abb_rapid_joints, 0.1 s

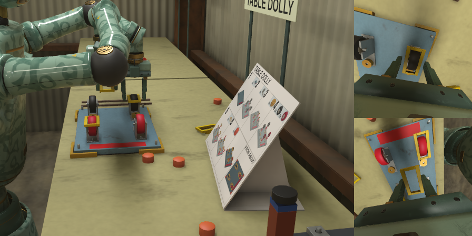R joints 110 17 -72 110 -129 135 136, 421 -30 162, 0 0 -100, -100 1 0, 42. L joints 126 29 -108 102 135 -95 7, 516 116 85, 0 0 -100, 100 -1 0, 57. Torso joints 191. Base. Camera 395 -1287 495, 18 93 -33, 98 -19 2
T_ROB_R: MoveAbsJ [110.2,17.0,-71.7,110.3,-129.0,135.3,135.6], vmax, fine, tool0;
T_ROB_R: g_MoveTo 42.2;
T_ROB_L: MoveAbsJ [125.8,29.4,-107.7,102.4,134.6,-95.1,7.1], vmax, fine, tool0;
T_ROB_L: g_MoveTo 57.2;
Set_torso [191.4];
Set_base [0.0,0.0,0.0];

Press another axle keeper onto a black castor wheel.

T_ROB_R: g_MoveTo 32.3;
T_ROB_L: MoveAbsJ [127.7,29.5,-107.1,101.4,137.6,-97.3,6.4], vmax, fine, tool0;
Set_base [-0.1,0.1,0.0];
